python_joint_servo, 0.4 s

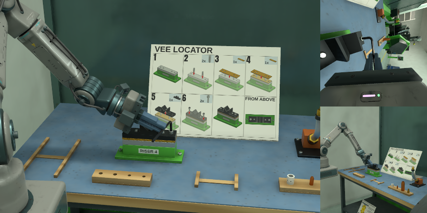R joints -19 50 -46 123 103 -32 73, 430 -334 124, -9 -90 -43, -14 -41 90, 5. Torso joints 538. Base. Camera -792 -427 716, 92 7 -40, 7 -100 -1
arm.servo_j([-0.328, 0.880, -0.796, 2.147, 1.795, -0.554, 1.268])
arm.gripper.move(0.005)
torso.move(0.538)
base.move(0.000, 0.000, 0.000)

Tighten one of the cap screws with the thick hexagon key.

arm.servo_j([-0.265, 0.865, -0.699, 2.035, 2.070, -0.719, 1.076])
arm.gripper.move(0.000)
base.move(0.000, 0.000, -0.001)
